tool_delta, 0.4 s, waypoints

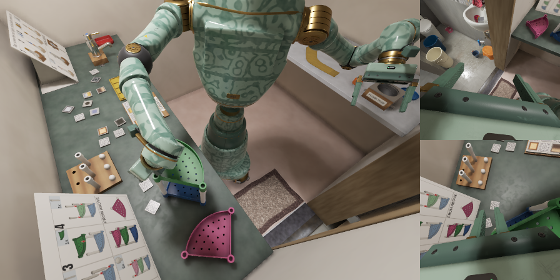R -196 536 260, -50 84 21, 48 6 87, 20. L 535 414 422, -18 67 -72, -83 29 48, 110. Base. Camera 754, 2 83 56, 100 -3 0

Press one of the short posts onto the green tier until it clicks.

R532461555521509474520 L500500500
